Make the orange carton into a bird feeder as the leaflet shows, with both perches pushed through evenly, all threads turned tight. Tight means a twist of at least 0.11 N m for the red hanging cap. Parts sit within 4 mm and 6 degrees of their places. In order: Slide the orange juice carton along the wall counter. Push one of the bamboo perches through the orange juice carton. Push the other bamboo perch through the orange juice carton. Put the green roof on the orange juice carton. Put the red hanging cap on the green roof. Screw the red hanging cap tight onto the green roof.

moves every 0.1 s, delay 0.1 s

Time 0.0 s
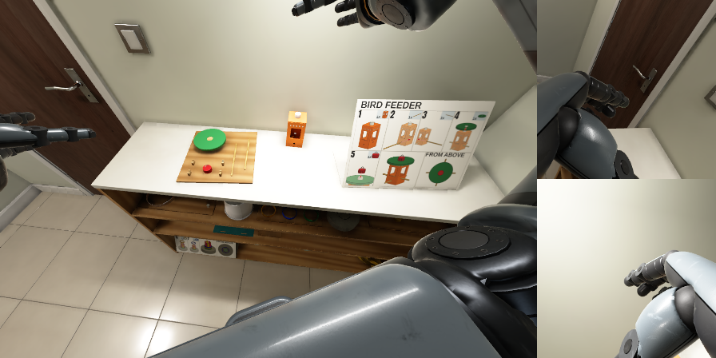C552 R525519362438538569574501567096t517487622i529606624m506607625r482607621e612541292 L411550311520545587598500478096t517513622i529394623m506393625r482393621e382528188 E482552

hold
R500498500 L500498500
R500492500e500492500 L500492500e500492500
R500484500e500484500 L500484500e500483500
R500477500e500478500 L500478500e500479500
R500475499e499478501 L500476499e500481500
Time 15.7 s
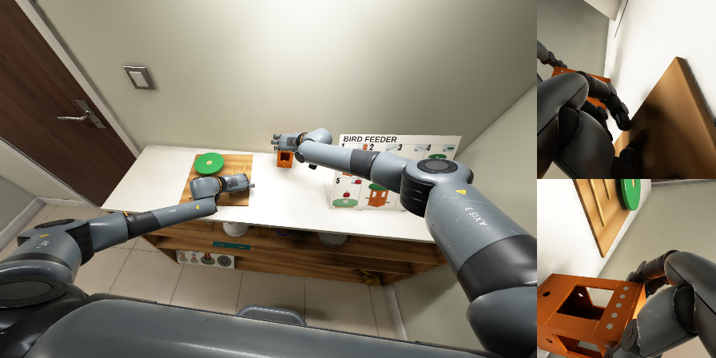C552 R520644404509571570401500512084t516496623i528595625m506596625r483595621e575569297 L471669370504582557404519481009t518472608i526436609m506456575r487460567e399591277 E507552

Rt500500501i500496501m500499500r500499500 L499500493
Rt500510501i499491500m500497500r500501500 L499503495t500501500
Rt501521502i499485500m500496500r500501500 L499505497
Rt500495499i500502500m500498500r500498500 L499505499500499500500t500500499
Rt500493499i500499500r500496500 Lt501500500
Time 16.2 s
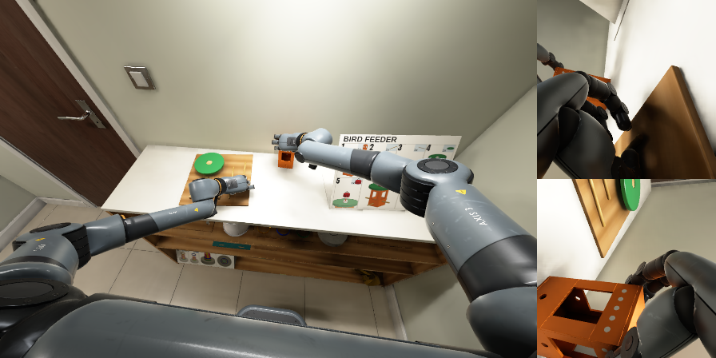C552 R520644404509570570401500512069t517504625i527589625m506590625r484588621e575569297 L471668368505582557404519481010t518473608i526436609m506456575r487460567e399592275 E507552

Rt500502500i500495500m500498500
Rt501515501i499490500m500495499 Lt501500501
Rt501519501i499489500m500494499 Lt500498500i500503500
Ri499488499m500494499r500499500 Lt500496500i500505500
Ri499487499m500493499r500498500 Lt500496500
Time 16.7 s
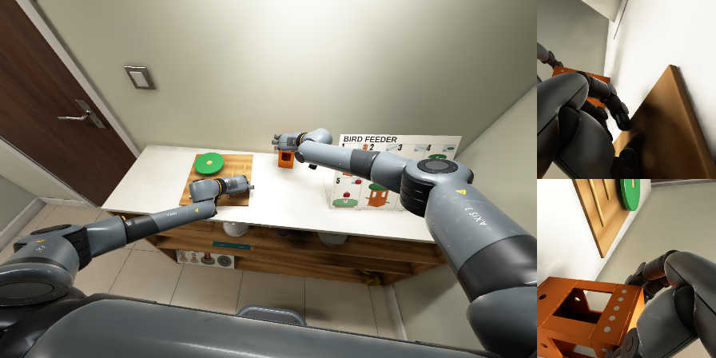C552 R520644404509570570401500512067t517504625i527588625m506588624r484585621e575569297 L471669368504582557404519480008t517471607i525437609m506456575r487460567e399593275 E507552

Li499505500
Rt500513500m500494500 Li499505500
Lt500498500i499505500
Lt500497500i499505500
Lt500496500i499505500
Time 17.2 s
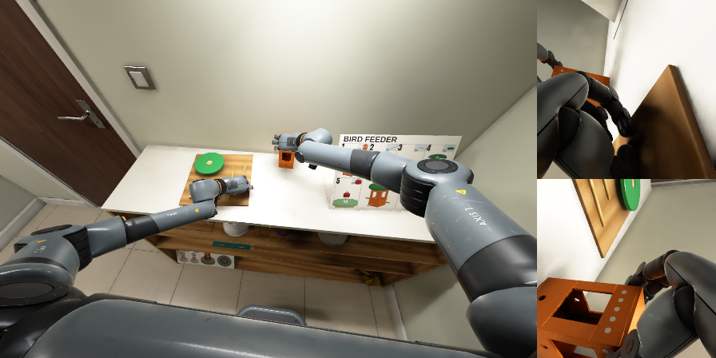C552 R520644404509571570401500512066t516504625i527586625m506587624r484583621e575569297 L471669368504582557404519480000t517467607i525445609m506456575r487460567e399593275 E507552

Rt502516500i499488500m500493500r500499500 Lt500496500
Lt500499500i500501500
Lt501498499i500502499m500500499r500500499
Lt501497498i500503498m500500497r500500497
hold
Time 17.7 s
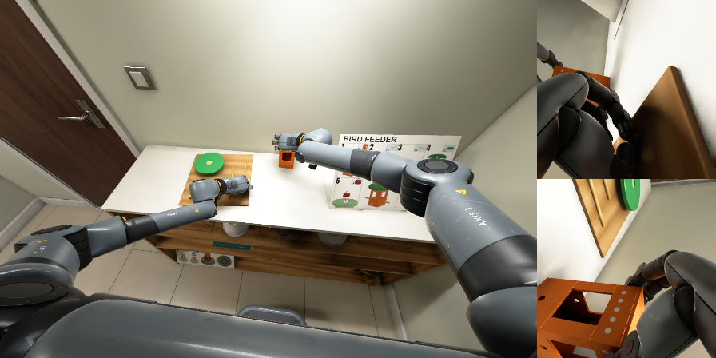C552 R520644404509570570401500512066t516503625i527586625m506586625r484582621e575569297 L471669368504582557404519480000t517465608i524447609m506456575r487460567e399593275 E507552

Lt501496498i500504498m500500497r500500497
Lm500500497r500500497
Lm500500497r500500497
Lm500500497r500500497
R500500500 L499501499t501495498i500505498m500500497
R500496499t501515500i499489499m500495499r500499500 L499497499t501492496i499508496m500500497r500499498
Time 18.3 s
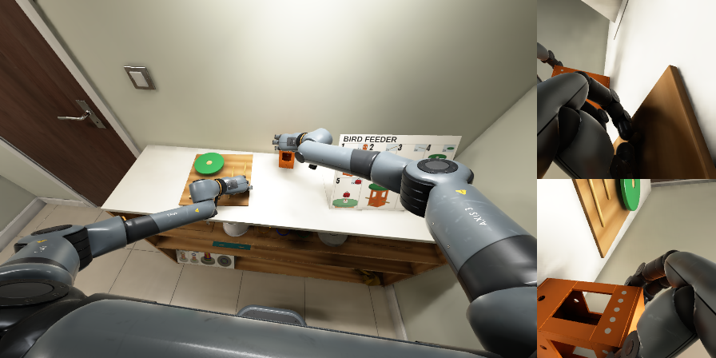C552 R520644404509570570401500512066t516503625i527585625m506586625r484582621e575569297 L471669368504582557404519480000t517465608i524447609m506456569r487460560e399593275 E507552

R499492496t501514500i499490499 L500492499t501490496i499509495m500500497r500499498
R497493487t501513500 L501488499t501491496i499508495m500500497r500499498
R495496478m500496499r500499500 L501487498t501494497i499505497m500499498r500499498
R495498473i500491500 L503486493t501495497
R495499471 L506485488500501500500r500499499
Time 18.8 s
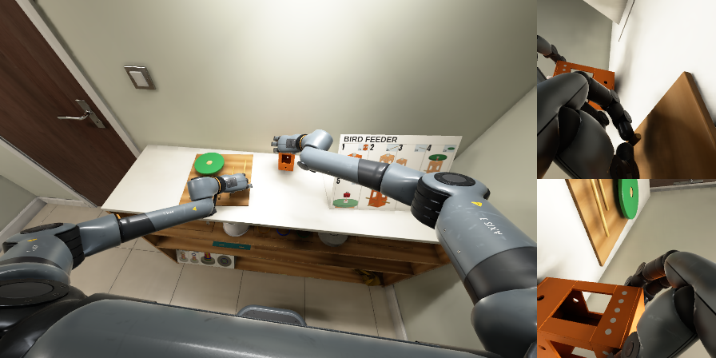C552 R519641397509571570401500513066t516502624i527585625m506585624r484581621e582574293 L472664367504582557404519480000t517465608i524448609m506456564r487458557e397590274 E507552

R494500470 L508486483
R493500469 L511487479500501500500e494503485
R493500469 L514490472500502501500
R494501470 L517493465
R494501469 L518496460500502501500
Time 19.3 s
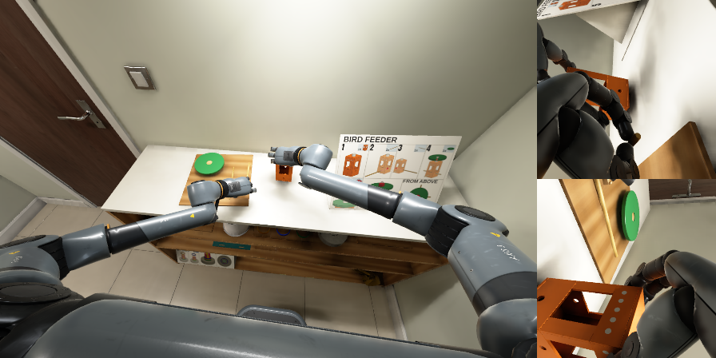C552 R516641381509570570401500513066t516503624i527585625m506586624r484581621e592585282 L478658355505582557403518482000t517465608i524448609m506455564r486457557e393590268 E507552

R493501469 L519498458500503501500
R494501470 L519498458
R494501470 L520499457500502501500
R494501470499501500500 L521499455501503501500
R494501473 L521499455501503501500
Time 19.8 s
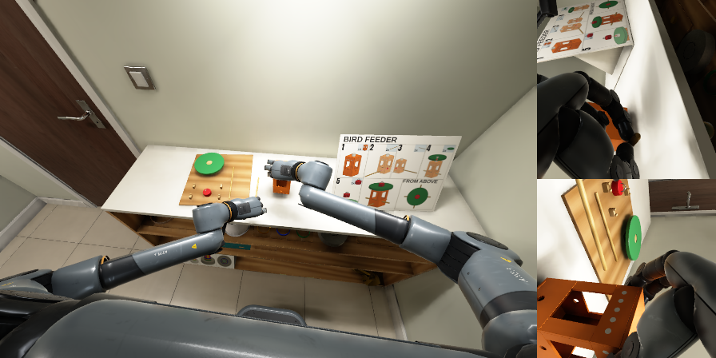C552 R512641364509570570401500513066t516503624i527585625m506586624r484581621e597592271 L488656332506582557402516487000t517465608i524448609m506455564r486457557e393597254 E507552

R496503481500500500500 L521500456500502501500
R497505488 L521502458500502501500
R499507495 L519505468500502500500
R499506499 L517508477499502500500
R500505500 L516512485
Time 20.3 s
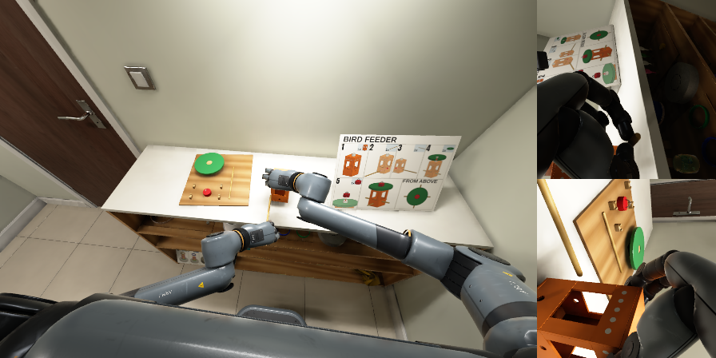C552 R511643357509571570401500513066t516503624i527585625m506586624r484581621e598597266 L499658311507582557402515491000t517465608i524448609m506455564r486457557e397604240 E507552

L515514490500501500500
L509510495
hold
hold
hold
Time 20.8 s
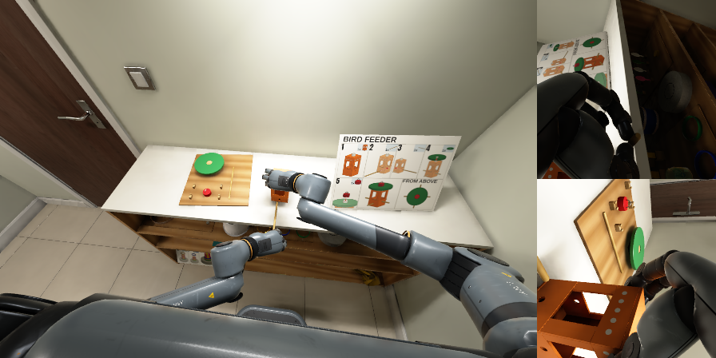C552 R511643357509570570401499513066t515502624i527585625m506585624r484581621e598597266 L504662308508582557401515492000t517465608i524448609m506455564r486457557e402608237 E507552

Rt503513501i500492500
Rt502510501i500494500m500497500
Rt501503500i500498500m500499500
Rt499500500i500501500m500501500r500501500
Rt500499500i500501500m500501500r500502500
Rt500499500i500502500m500502500r500503500
Rt501499500i500502500m500503500r500503500
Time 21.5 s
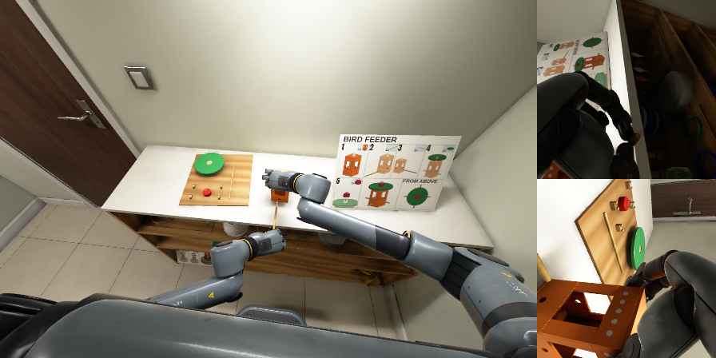C552 R511644357509571570401500513071t515499624i527587625m506587624r484582621e598597265 L504662308508582557402515492000t517465608i524448609m506455564r486457557e402608237 E507552

Rt501495500i501508500m500507500r499508500
Rt502487498i501514500m500515500r498520499
Ri501510500r498517499
Rt501494498i500505500r499511499
Rt501500500i500502500r500503500
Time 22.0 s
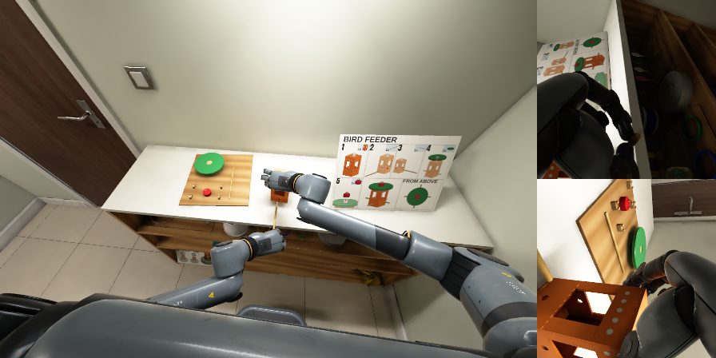C552 R511644357509571570401500513096t517488622i528600625m506602624r483601621e598597265 L504662308508582557402515492000t517465608i524448609m506455564r486457557e402608237 E507552

Rt500502501i500502500
Rt500503501
hold
hold
hold
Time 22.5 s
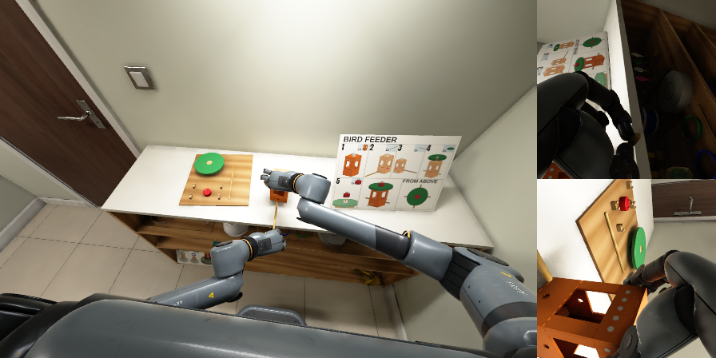C552 R511644357509571570401500513096t517490623i529602625m506603624r482603621e598597265 L504662308508582557402515492000t517465608i524448609m506455564r486457557e402608237 E507552

hold
hold
R500499500
hold
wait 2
R498497490
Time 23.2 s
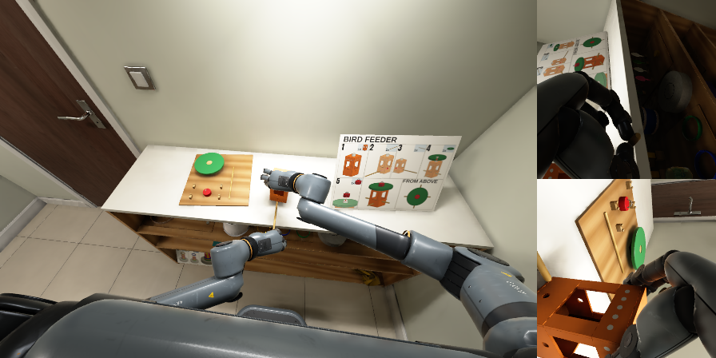C552 R511644357509571570401500513096t517490623i529602625m506603624r482603621e598597265 L504662308508582557402515492000t517465608i524448609m506455564r486457557e402608237 E507552

R497494480
R497493476
R498494477
R500495481500501502500
R503497484499502505500
